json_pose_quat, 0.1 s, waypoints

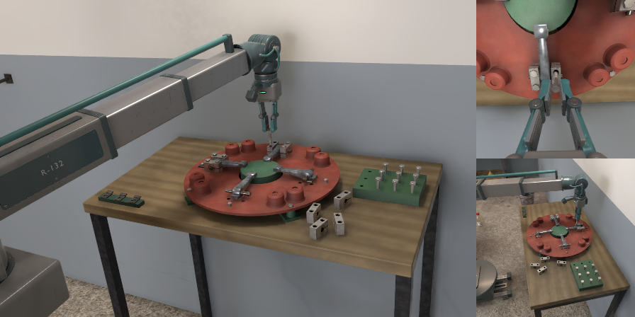R 879 -225 945, 0 0 -100, 0 100 0, 12. Camera -374 -805 1468, 80 44 -41, 44 -89 -9
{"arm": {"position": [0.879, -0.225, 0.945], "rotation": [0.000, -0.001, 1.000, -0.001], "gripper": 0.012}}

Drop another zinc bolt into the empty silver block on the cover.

{"arm": {"position": [0.879, -0.225, 0.938], "rotation": [0.002, -0.001, 1.000, 0.002], "gripper": 0.000}}
